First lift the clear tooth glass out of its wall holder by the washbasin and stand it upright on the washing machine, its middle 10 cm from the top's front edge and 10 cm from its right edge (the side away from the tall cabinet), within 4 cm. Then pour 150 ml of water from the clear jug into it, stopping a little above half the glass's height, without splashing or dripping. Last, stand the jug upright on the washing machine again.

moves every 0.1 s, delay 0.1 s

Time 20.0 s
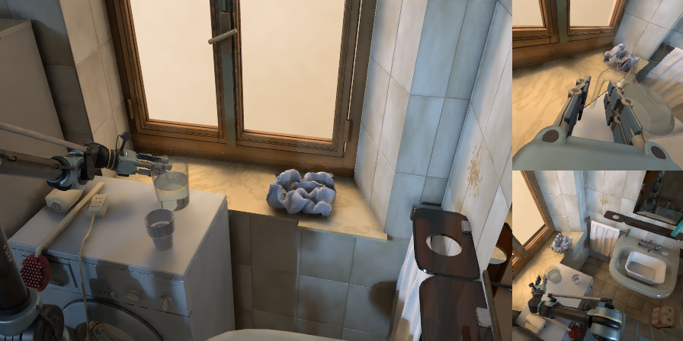C533 R416700563584541536540497409034

hold
R499498499500500500465
hold
hold
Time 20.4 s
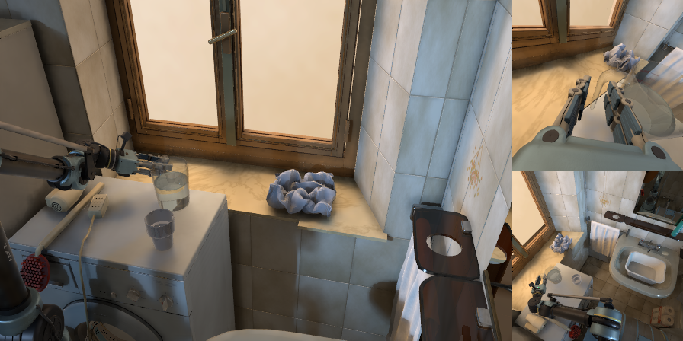C533 R416699564584541536540497409030

hold
hold
hold
hold
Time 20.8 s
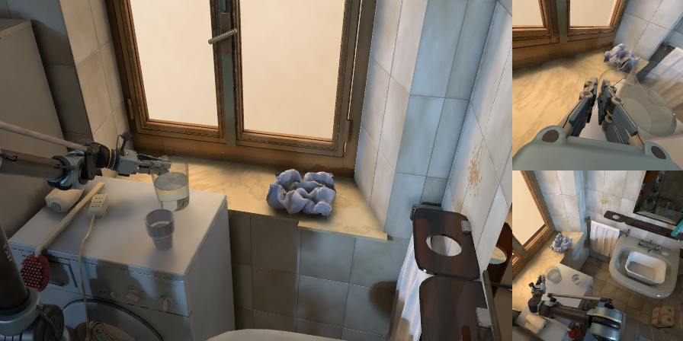C533 R416699564584541536540497409009

hold
R500496499
R500493499
R500487499
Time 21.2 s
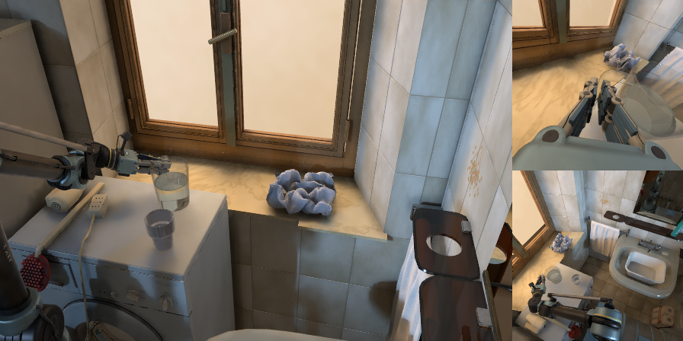C533 R417699564584541536540498409010

R499482498498500499500
R499480498496500498500
R499479498
R499483499
